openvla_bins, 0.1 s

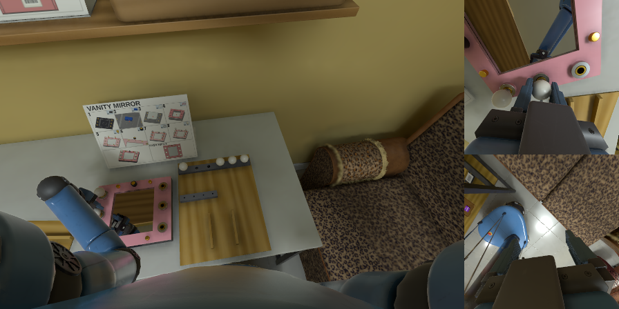R 511 493 595, 0 54 84, 90 37 -24, 94. L -522 222 815, 0 54 84, -33 79 -51, 36. Base. Camera 884, 0 -54 -84

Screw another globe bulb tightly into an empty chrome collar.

128 128 128 128 128 128 255 128 128 128 128 130 131 129 128 128 128
